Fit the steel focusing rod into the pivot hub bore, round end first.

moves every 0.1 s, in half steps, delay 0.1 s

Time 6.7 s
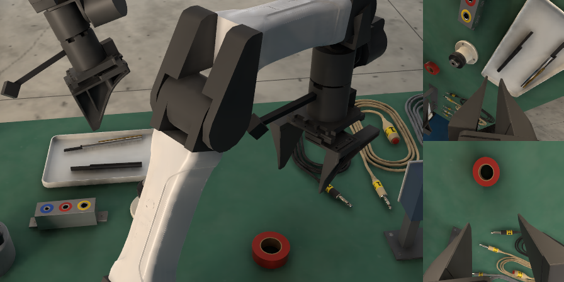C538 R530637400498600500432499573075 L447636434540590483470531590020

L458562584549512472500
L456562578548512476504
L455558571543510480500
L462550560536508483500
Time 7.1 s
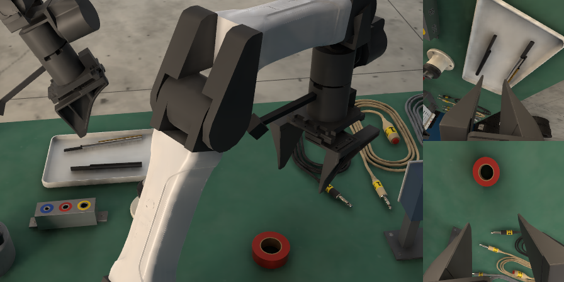C538 R530637400498600500432499573075 L439645443547588497477516596032

L471536547527506485500
L485522536521504488500
L496510524
L504502517
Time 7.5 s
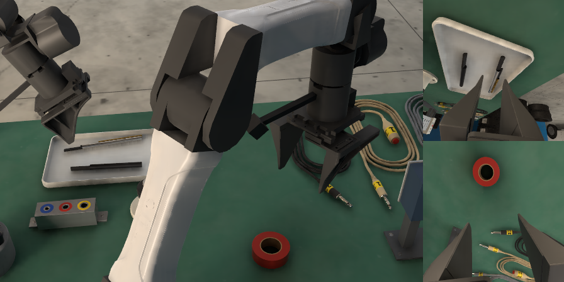C538 R530637400498600500432499573075 L432653449549587506480504598032

hold
hold
hold
hold
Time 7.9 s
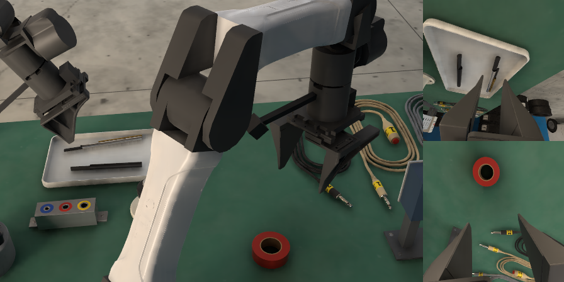C538 R530637400498600500432499573075 L432653451551585509481502598032

hold
L502518506503500497500
L502534506504500499500
L499546506504500502500
L498552507
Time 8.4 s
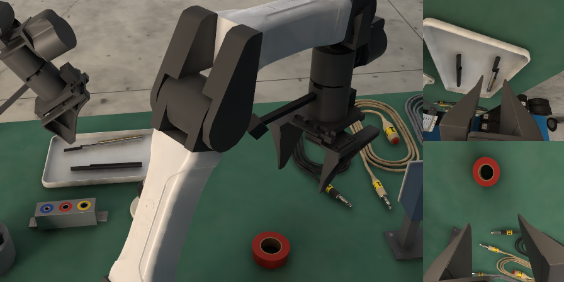C538 R530637400498600500432499573075 L432654451552585509481502598032

L497550505
L498540504
L499532506503500500500
L501526504
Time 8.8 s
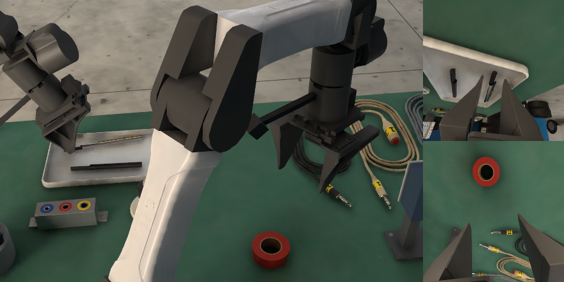C538 R530637400498600500432499573075 L431660451550586509481501598032

hold
L501520504501500502468
L498516504501500502500
L494514502500500503500
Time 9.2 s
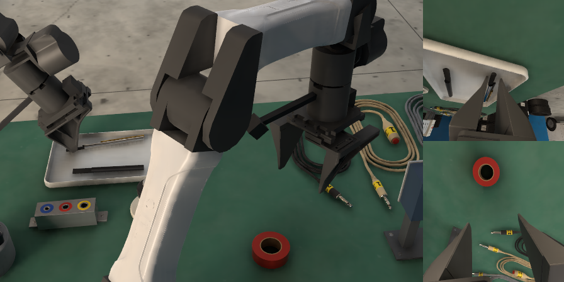C538 R530637400498600500432499573075 L432660451552585510481501598009

L493512501
hold
hold
L499494498500496500500
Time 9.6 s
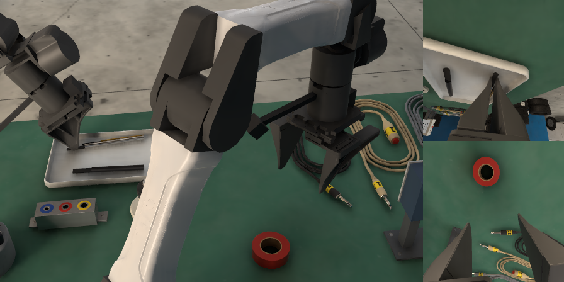C538 R530637400498600500432499573075 L432660451552585510481501598007

L506480495500492497500
L510482487
L511490478501492502500
L518492469500496500500
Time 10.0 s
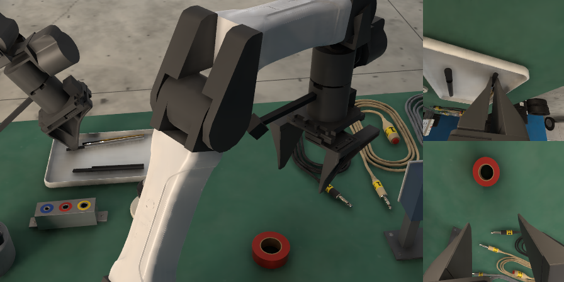C538 R530637400498600500432499573075 L432660450552585510480501598007

L523494465500498497500
L515506474502498499500
L504512483501498502500
L500510490
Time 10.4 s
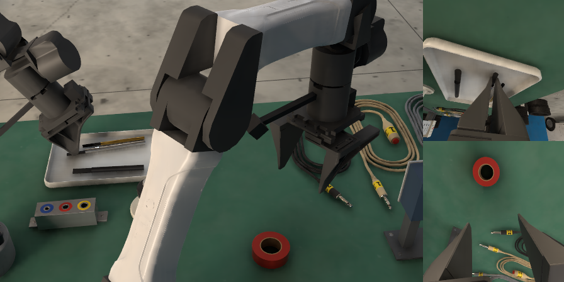C538 R530637400498600500432499573075 L433660446551585510480501598007

L498508494498498501525
hold
L498508494498500501500
hold
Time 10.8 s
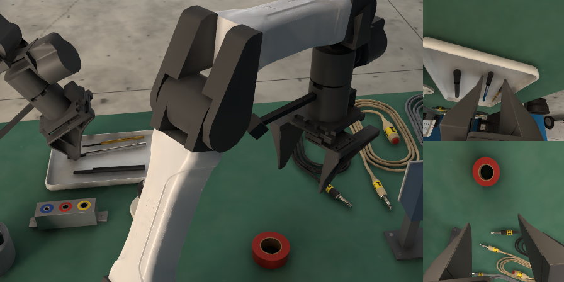C538 R530637400498600500432499573075 L434660446552585511480500598032

L498506494
L503498495498504504500
L512490495495506507500
L533480499
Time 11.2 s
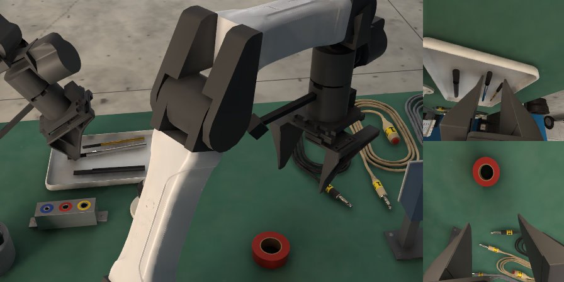C538 R530637400498600500432499573075 L434660446552585511480500598032

L555470504
L575464508
L581466513497504500500
L568476513
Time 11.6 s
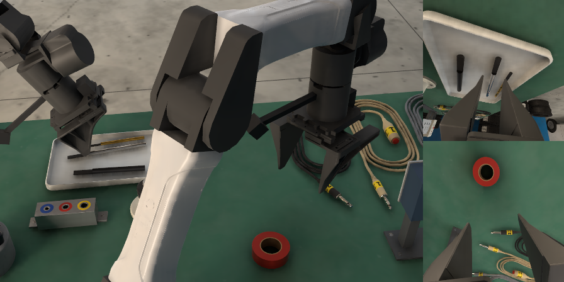C538 R530637400498600500432499573075 L441657446551586509480502598032

L547488510500502503500
L526496507
hold
hold
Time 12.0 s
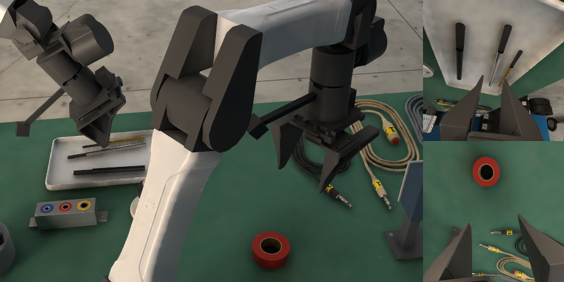C538 R530637400498600500432499573075 L448655448552585509480502598032

hold
L505516506501500502494
L509532511503496500500
L509544511504496502500
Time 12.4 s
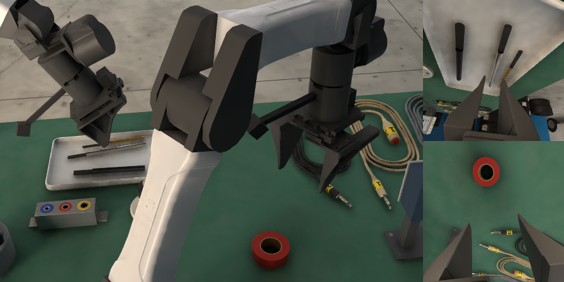C538 R530637400498600500432499574075 L448655448551586509480502598026

L507550512
L500550510504496502500
L496542508503498503500
L498530507
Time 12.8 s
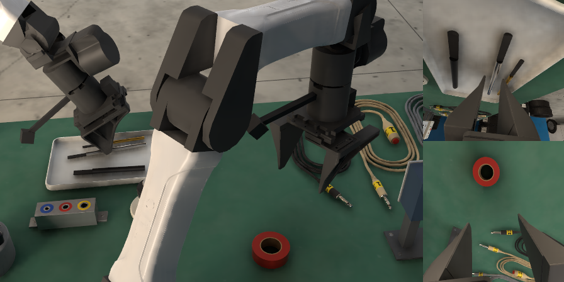C538 R530637400498600500432499573075 L448660448550586510480501598026

L501520507503498500474
L502516506502498499500
L503512503
L498512504
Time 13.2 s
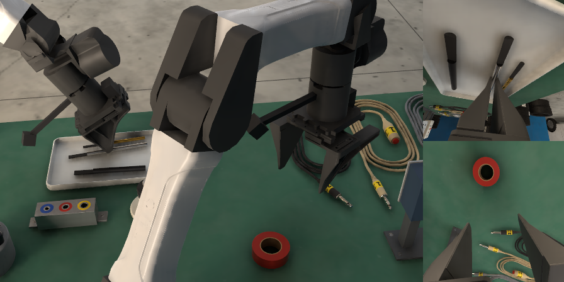C538 R530637400498600500432499573075 L449661449551586510480501598007

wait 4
L484472490491496508500
L475434476482492513500
L479400463469488516500
L492372450457482517500
L506364438449476517500
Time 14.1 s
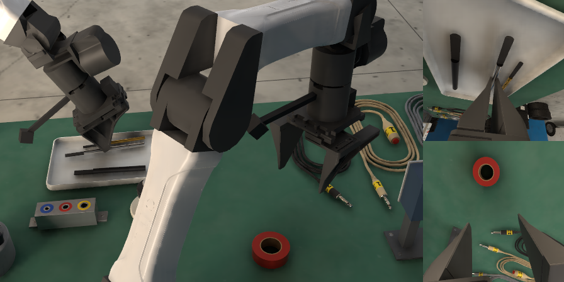C538 R530637400498600500432499574075 L448658447547588508478503598007

L508378434444472520500
L499398430441472529500
L491416430440472534500
L490430428438470538500
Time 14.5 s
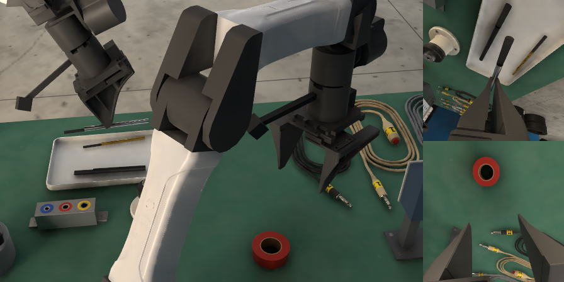C538 R530637400498600500432499573075 L452641442548588496472519594007

L492434428438470538500
L498434429440470537500
L503436432440470537500
L508442434440468537500
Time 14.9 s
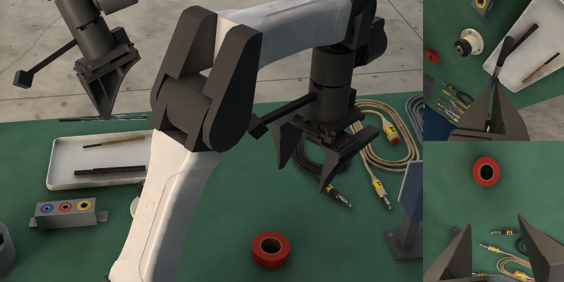C538 R530637400498600500432499574075 L454630433538590478458538582007

L510448437441468539500
L510454440441468539500
L512460443442468540500
R507502505503498497500 L516464448442470540500
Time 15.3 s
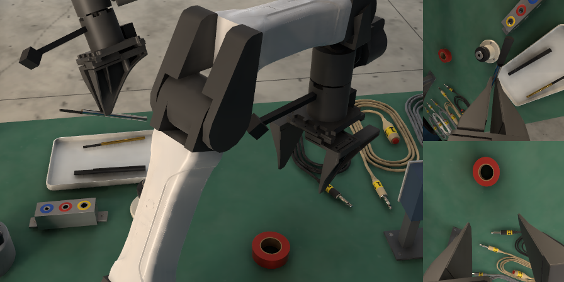C538 R530637400498600500432499573075 L456624426531587463444549567007

R506502511506496495500 L519468451442470540500
R493500519514486491500 L524472454444470539500
R471498527521474488500 L527474457444470539500
R441498526525464487500 L529480460444472539500
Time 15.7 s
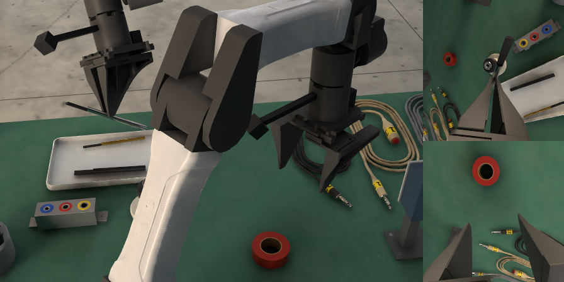C538 R530637401499600501432499573075 L458621420524582448429551549007

R415492526531454484500 L532486463445472540500
R405492524534448482500 L531492469446472542500
R402500516537448482500 L532498473446472545500
R403514508534448482500 L535500476446472545500
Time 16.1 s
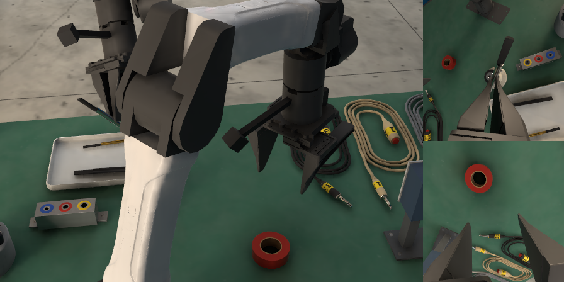C538 R521638402502600508421497562075 L460621416518574435417546530007

R405526498531450484500 L536500481446474545500
R411532493528454487500 L536506483449474545500
R421532490525458490500 L534510488450476547500
R440528490521466491500 L532514492456480544500
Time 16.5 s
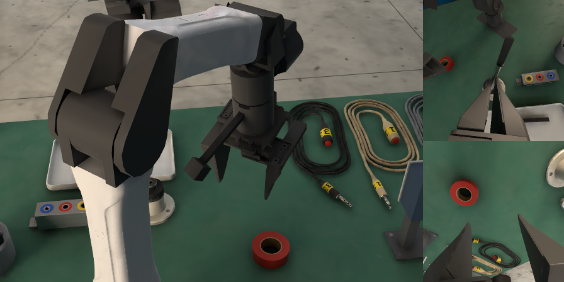C538 R506640400504598520410495543075 L464622414514563424407535513007

R458522493518474493500 L529514494461482540500
R474514500 L524512498467486532500
L520508499
L516502500480492514500
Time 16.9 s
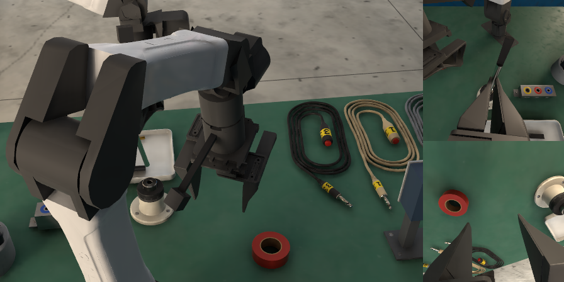C538 R498644397504596526405495531075 L468624413510554416402520501007

hold
R497500505
hold
hold
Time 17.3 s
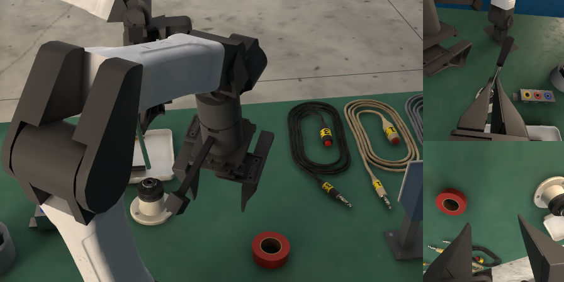C538 R498644397504596528405496529075 L469624413510550414401516498007

hold
hold
R495498507497482505500 L503498495492498496500
R495494512491468508500 L501494489494500489500
R499490524488454510500 L499496483494500487500
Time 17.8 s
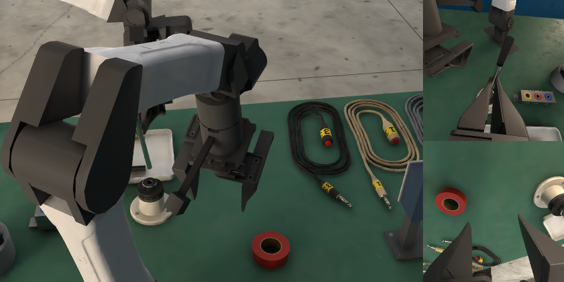C538 R498644397504596529404496528075 L469624413510549414401516497007

R506482539486446511500 L495498481493502488500
R510480549489440512500 L496502485492502491500
R510480549490438513500 L496506485493502495500
R508484550492438515500 L497502490
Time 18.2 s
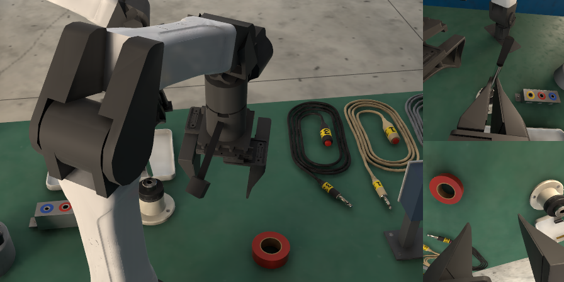C538 R499643401497597524401494513075 L469627412511549413402517497007

R507488549492438515500
R505492550493438516500
R505496550496438517500
R505500553496438517500
